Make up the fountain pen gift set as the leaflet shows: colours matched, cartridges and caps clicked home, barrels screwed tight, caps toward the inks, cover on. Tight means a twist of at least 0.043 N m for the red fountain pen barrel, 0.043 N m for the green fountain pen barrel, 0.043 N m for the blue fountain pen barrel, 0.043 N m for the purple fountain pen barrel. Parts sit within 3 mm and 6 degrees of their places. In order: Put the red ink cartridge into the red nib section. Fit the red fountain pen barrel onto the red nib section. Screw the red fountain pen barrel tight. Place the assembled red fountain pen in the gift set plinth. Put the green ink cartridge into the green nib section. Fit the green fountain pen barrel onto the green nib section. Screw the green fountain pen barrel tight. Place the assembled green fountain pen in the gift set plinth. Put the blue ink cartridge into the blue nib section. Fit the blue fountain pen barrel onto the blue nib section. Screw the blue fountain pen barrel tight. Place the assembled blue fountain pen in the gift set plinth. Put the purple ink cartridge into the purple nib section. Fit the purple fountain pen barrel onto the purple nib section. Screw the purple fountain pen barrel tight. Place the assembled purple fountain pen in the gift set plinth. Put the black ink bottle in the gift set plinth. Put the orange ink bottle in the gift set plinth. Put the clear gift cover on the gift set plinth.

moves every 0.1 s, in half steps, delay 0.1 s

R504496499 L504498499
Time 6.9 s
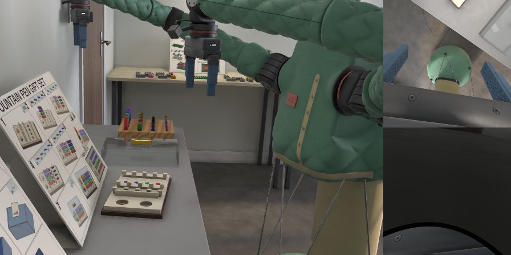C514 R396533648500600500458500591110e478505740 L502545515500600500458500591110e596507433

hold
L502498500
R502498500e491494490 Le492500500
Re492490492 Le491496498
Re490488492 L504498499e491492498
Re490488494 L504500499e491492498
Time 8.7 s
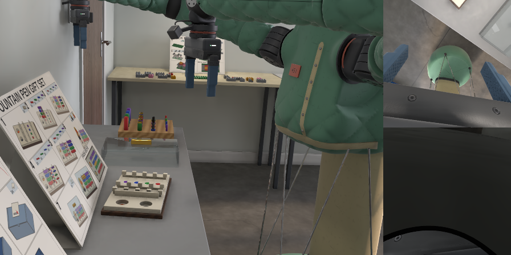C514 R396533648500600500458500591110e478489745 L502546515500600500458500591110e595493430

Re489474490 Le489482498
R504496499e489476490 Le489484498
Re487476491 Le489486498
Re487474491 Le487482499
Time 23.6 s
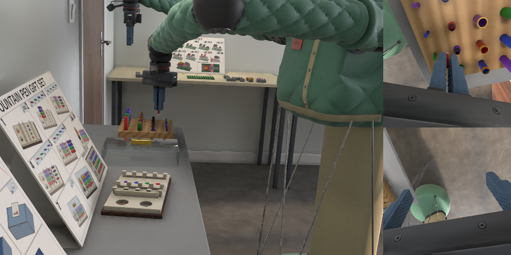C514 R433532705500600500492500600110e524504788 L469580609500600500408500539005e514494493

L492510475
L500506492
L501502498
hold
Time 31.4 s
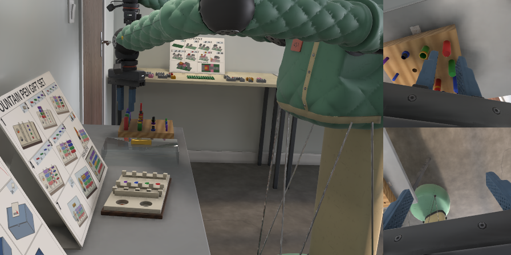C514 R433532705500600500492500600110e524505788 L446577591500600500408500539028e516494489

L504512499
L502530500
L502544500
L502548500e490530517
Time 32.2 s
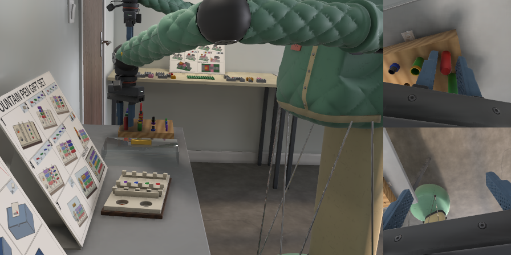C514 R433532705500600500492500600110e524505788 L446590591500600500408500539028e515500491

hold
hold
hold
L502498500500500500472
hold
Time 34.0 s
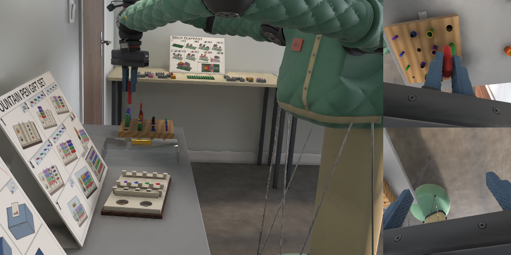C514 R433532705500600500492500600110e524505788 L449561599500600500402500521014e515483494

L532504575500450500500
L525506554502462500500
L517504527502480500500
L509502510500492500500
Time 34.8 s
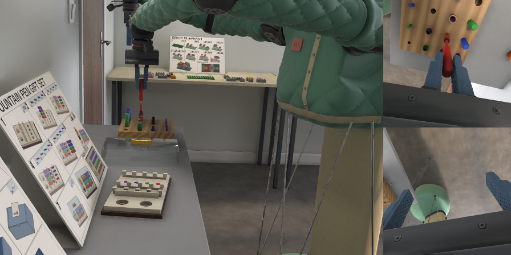C514 R433532705500600500492500600110e524505788 L456563614500600500401500487014e511483502

L504502499
L504510499
L502524500e494518508
L502536500e491526513
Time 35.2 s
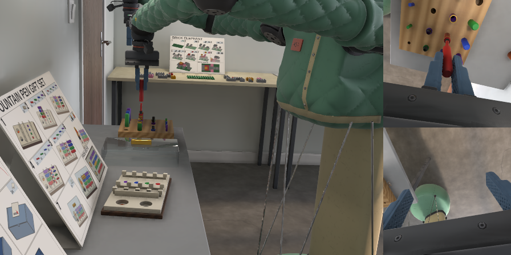C514 R433532705500600500492500600110e524505788 L456565614500600500401500488014e510484503

L502538500500500502500e492526510
L502532500
L504522499500512500500
L504516499500532500500
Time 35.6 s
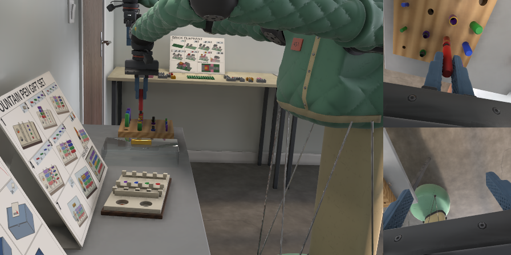C514 R433532705500600500492500600110e524505788 L455572614500600500401500488014e510487503

L504508499500564500500
L503510497502594500500e495526505
L501510498502610500500e494522510
L502510500500612500500e494520510
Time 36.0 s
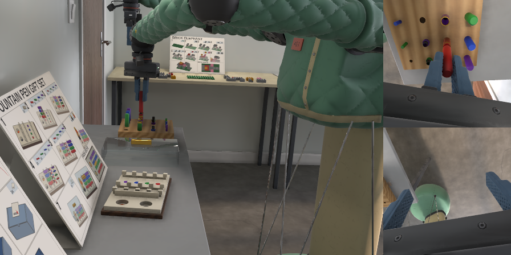C514 R433532705500600500492500600110e524505788 L456573614500600500405500532014e510490503

L504510499500612500500e493524512
L504510499500612500500e495526505
L503508497500612500500e495528505
L503508497500610500500e494522510
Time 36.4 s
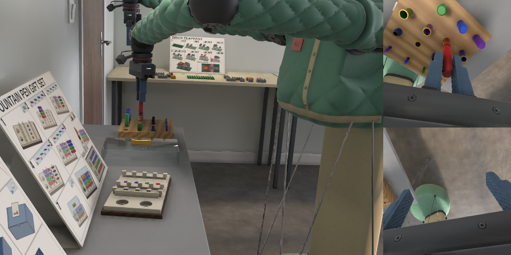C514 R433532705500600500492500600110e524504788 L455573614500600500470500595014e510492502

L503508497500612500500e496520507
L504508499498612500500e496520507
L504508499498612500500e493518514
L503508497498612500500e493518514
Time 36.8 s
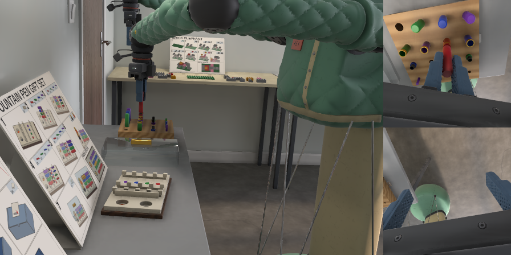C514 R433532705500600500492500600110e524505788 L455573614500600500550500586014e510493502

L503508497500612500500e496520507
L503508497500612500500e496518507
L503508497500610500500e493516514
L503508497498612500500e493516514
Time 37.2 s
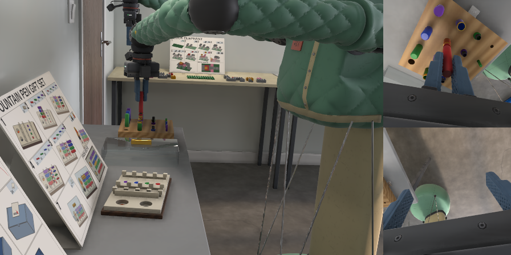C514 R433532705500600500492500600110e524505788 L456573614500600500598500522014e510495502

L503508497498614500500e493518514
L503508497500612500500e496516507
L503508497500614500500e496518507
L501508498500612500500e493516514
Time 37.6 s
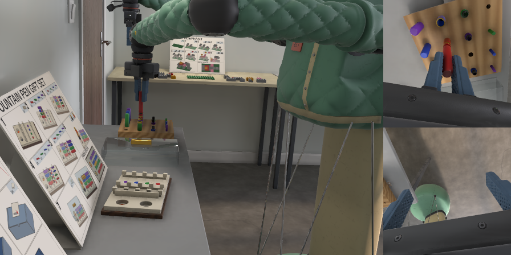C514 R433532705500600500492500600110e524504788 L456573614500600500582500442014e510496501

R504498499 L502508500499612502500e495516512
L504508499500610502500e495516512
L503508497500614500500e497514505
Re493494496 L501508498500612500500e496516507
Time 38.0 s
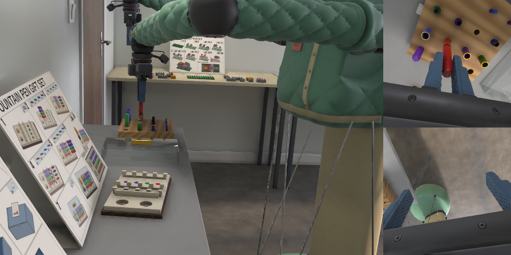C514 R433532705500600500492500600110e524505788 L456573614500600500521500402014e510496502

L501508498500612502500e495514512
L503508497500610502500e496514509
L501506498500604500500e497514505
L502502500500574500500
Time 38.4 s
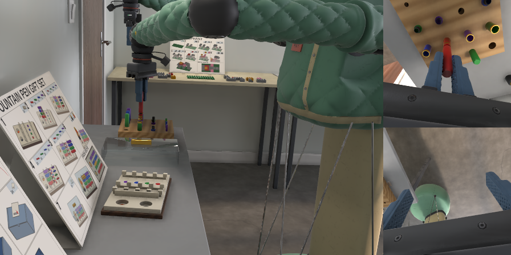C514 R433532705500600500492500600110e524505788 L456573614500600500435500424014e510497501

L504498499500538502500
L504496499500512502500
hold
L502498500500502500500
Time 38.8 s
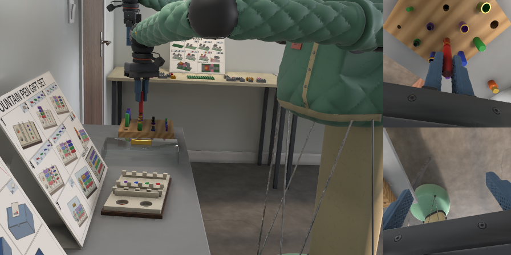C514 R433532705500600500492500600110e524504788 L456573614500600500418500443014e510497501

hold
hold
L504496499500498502510
L504494499500490500507
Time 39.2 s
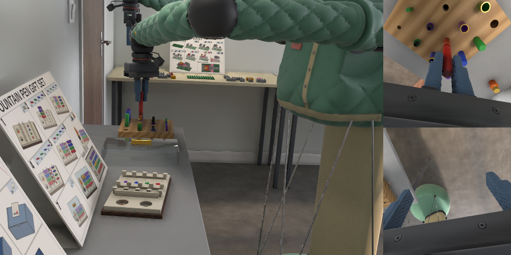C514 R433532705500600500492500600110e524504788 L456573614500600500417500444014e510497501

L502494500500466500500
L502496500500438500500
L502496500500412500500e496502509
L501496498500396502500
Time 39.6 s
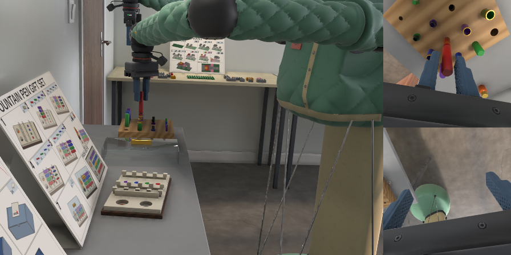C514 R433532705500600500492500600110e524504788 L456573614500600500440500420024e510497501

L502496500500390502500
L504498499500388500500e496504509
L504498499500388500500
L502498500500390500500e495504512
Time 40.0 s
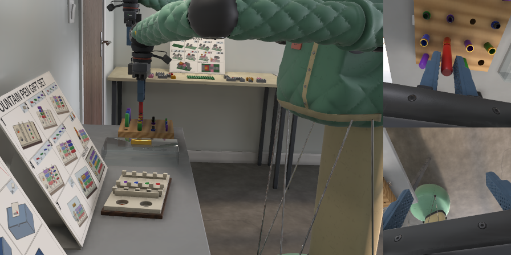C514 R433532705500600500492500600110e524504788 L456573614500600500508500400021e510497501

L502498500500388500500
L503498497500390500500e495506512
L503498497500388500500
L502496500500390500500e496502509
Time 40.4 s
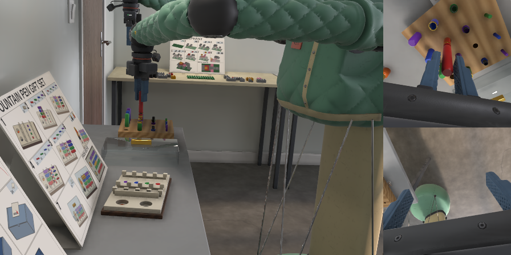C514 R433532705500600500492500600110e524504788 L456573614500600500585500448021e510496501

L504498499500390500500
L504498499498388500500e495504512
Re491494496 L502498500500388500500e495500514
L502498500500388500500
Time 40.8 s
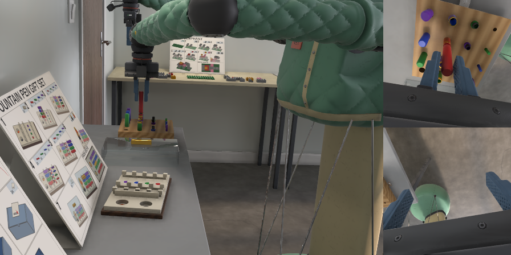C514 R433532705500600500492500600110e524503789 L456573614500600500596500528021e510495502

L504498499500390500500
L502494500500388500500e496502509
L501498498500390500500
L502496500500390500500e496500509
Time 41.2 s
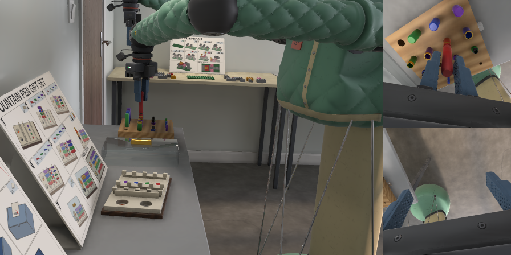C514 R433532705500600500492500600110e524504788 L455573614500600500544500590021e510494502

L504498499500388500500
L504496499500388500500e496500509
L504498499500390500500
L502498500500390502500e496500509
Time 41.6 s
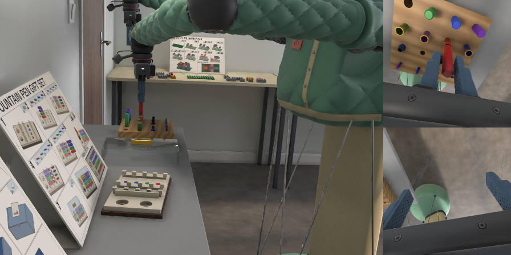C514 R433532705500600500492500600110e524504789 L456573614501600500463500593021e510493502

L502498500500388502500
L502496500500388500500e496500509
L504498499500390500500
L504498499500404500500e496500509
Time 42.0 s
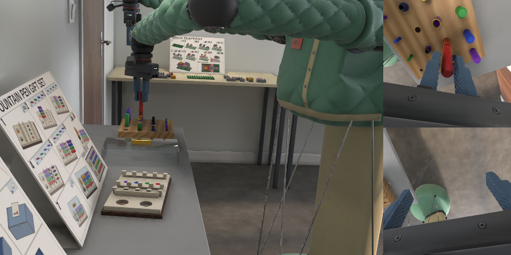C514 R433532705500600500492500600110e524503789 L455573614500600500406500534021e510492502

L502498500500420500500
L502496500500452500500
L504496499500482500500
hold
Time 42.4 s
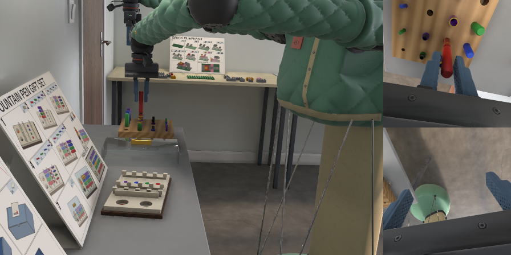C514 R433532705500600500492500600110e524503789 L456573614500600500401500487021e510491502

hold
L502496500500500502479
hold
L502498500500500500500
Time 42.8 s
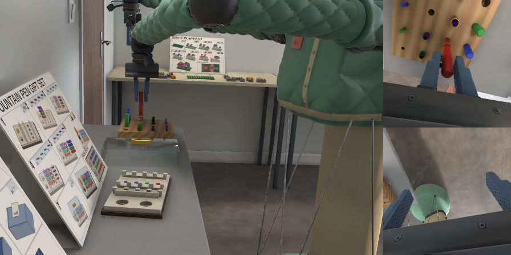C514 R433532705500600500492500600110e524503789 L456573614500600500401500486014e510491502

hold
hold
L503500497500502500500
L503506497500506500500
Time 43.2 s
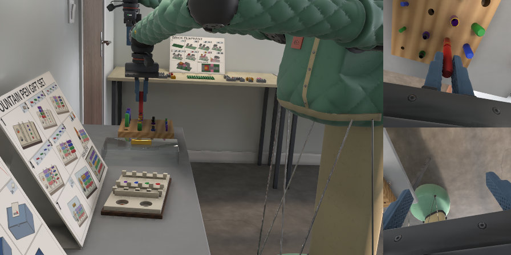C514 R433532705500600500492500600110e524503789 L456573614500600500401500486014e510491502

L502508500500536500500
L502508500500572500500e493516514
L502508500500594500500e495514512
L504508499500604500500e496522507
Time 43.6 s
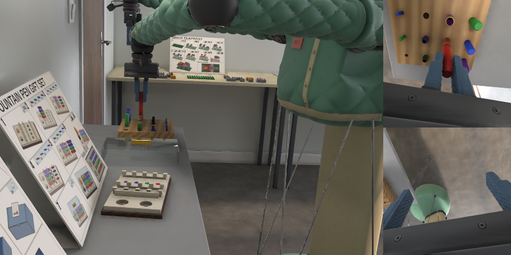C514 R433532705500600500492500600110e524504788 L455573614500600500402500522014e510492502

L503508497500606500500e494522510
L503508497500606500500e496518507
L503508497500608500500e497518505
L504508499500610500500e496520507
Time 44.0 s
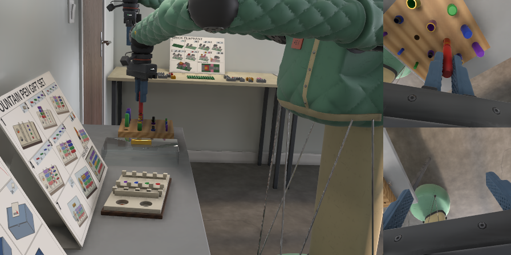C514 R433532705500600500492500600110e524503788 L455573614500600500438500579014e510493502

L504508499500608500500e496518507
L504508499500606500500e495514512
L503508497500606500500e495516512
L503508497500608500500e495518512
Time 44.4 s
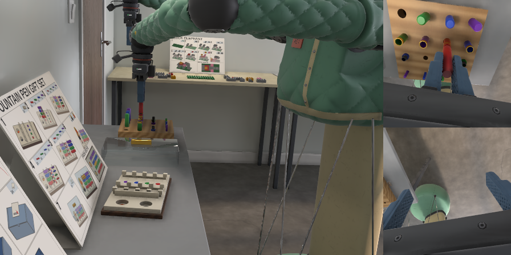C514 R433533705500600500492500600110e524504788 L455574614500600500524500597014e510494502

L504508499500608500500e496520507
L504508499500610500500e496520507
L503508497500608500500e493516514
L503508497498606500500e495514512
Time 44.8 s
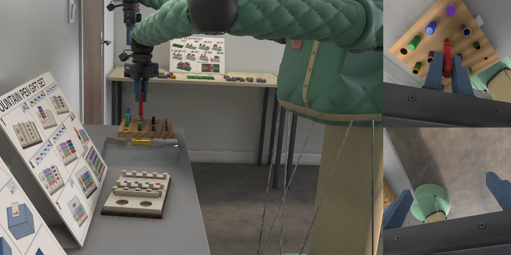C514 R433532705500600500492500600110e524504788 L455574614500600500587500550014e510495502

L504508499498608500500e495514512
L504508499500608500500e495514512
Re493494496 L503508497500606500500e494518510
L503508497500608500500e496520507
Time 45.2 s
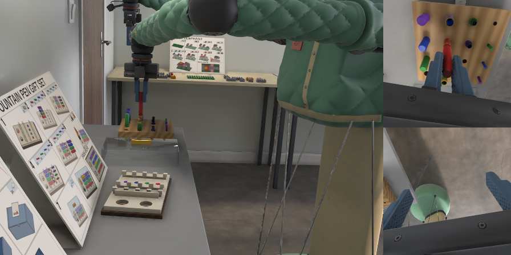C514 R433532705500600500492500600110e524504788 L455574614500600500596500473014e510496502

L503508497500606500500e495512512
Re493498496 L503508497500608500500e494514510
L504508499498608500500e495516512
L504508499498608500500e495512512
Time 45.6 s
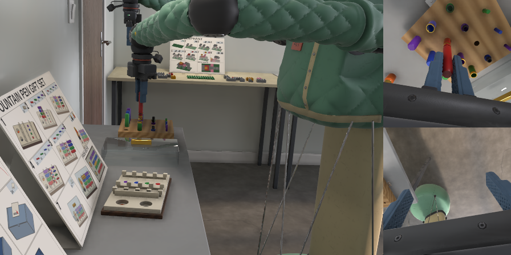C514 R433532705500600500492500600110e524504788 L455574614500600500548500412014e510496502

L503508497500608500500e495516512
L503508497500608500500e497516505
L503508497500608500500e497516505
Re495490497 L503508497500606500500e496514509
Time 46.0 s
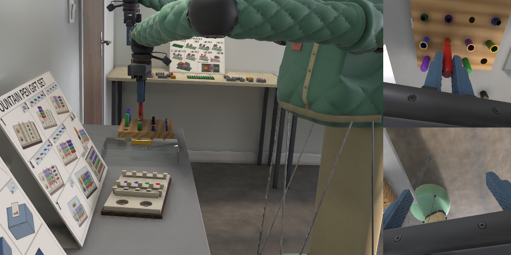C514 R433532705500600500492500600110e524504788 L456574614500600500480500402014e510497501

L503506497500600500500e496514509
L502502500500576500500
L502498500500542500500
L504496499500516500500
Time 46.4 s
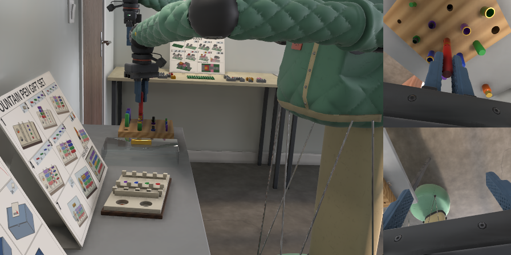C514 R433532705500600500492500600110e524504788 L455574614500600500419500441014e510497501

hold
hold
hold
hold
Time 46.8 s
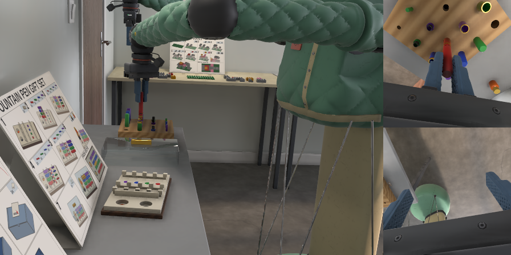C514 R433532705500600500492500600110e524504788 L456574614500600500417500444014e510497501

L502498500500500500510
L502496500500498500507
L501494498500490500500
L503494497500466502500
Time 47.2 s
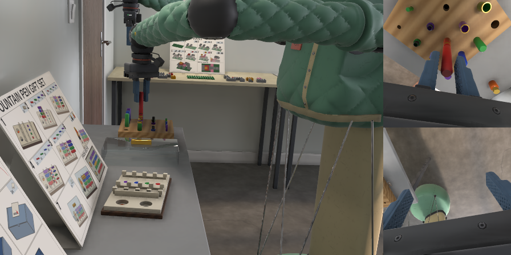C514 R433532705500600500492500600110e524504788 L455573614500600500419500441021e510497501

L504496499500438502500e496502509
L504498499500412500500
L502498500500396500500e495502512
L502498500500390500500
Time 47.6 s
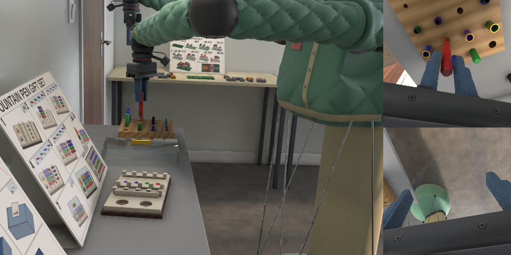C514 R433532705500600500492500600110e524504788 L456573614500600500468500405021e510497501

L502496500500392500500e495504512
L504500499500390500500e494502516
Re490500494 L504496499500390500500
L502496500500390500500
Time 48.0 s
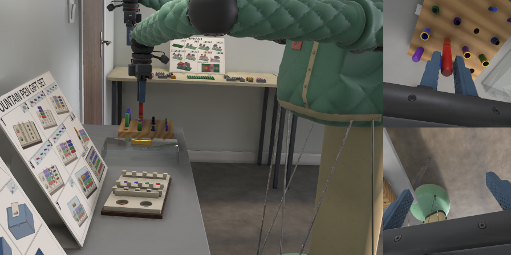C514 R433533705500600500492500600110e524505788 L456574614500600500548500412021e510495501

L502494500500390500500
L504500499500388500500e495510512
L501496498500390500500
L502496500500388500500e496500509
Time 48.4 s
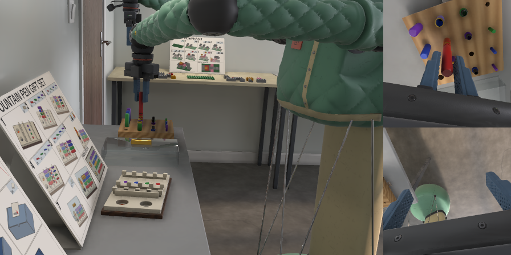C514 R433532705500600500492500600110e524504788 L455573614500600500597500476021e510495501

L504498499500388500500
L504496499500388500500e495502512
L504498499500388500500
L502498500500390500500e494500516
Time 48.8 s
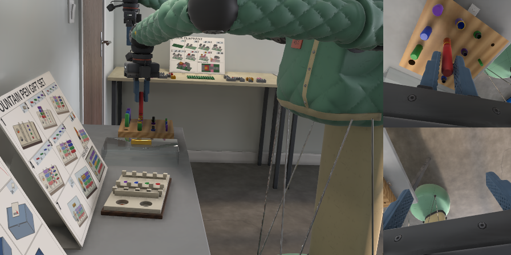C514 R433532705500600500492500600110e525503789 L456573614500600500582500557021e510494502

L502500500500390500500
L502496500500388500500
L503496497500390500500e495500512
L503498497500390500500
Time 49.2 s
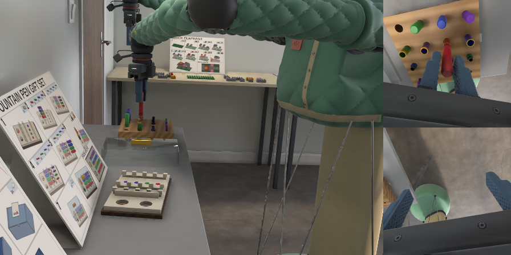C514 R433532705500600500492500600110e524504788 L456574614500600500513500599021e510492502

L502498500500390500500e496500509
L502498500500388500500
L502496500500390500500e496498509
L502496500500392500500
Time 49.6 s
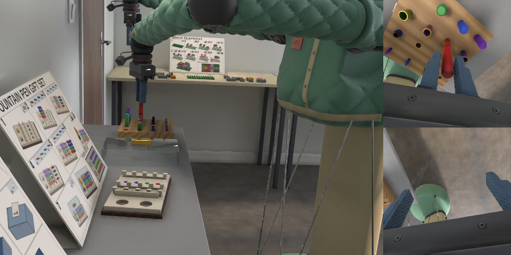C514 R433532705500600500492500600110e524504788 L455574614501600500436500577021e510491502

L504496499500388500500e495496514
L504498499500390500500
L502498500500402502500
L502498500500420502500
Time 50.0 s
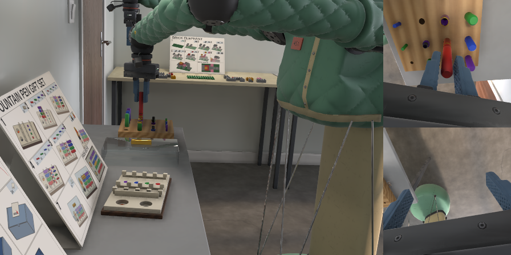C514 R433532705500600500492500600110e524504788 L455574614500600500400500508021e510489503

L504498499500452500500
L504496499500482500500
L504496499500496500500
Le495502512
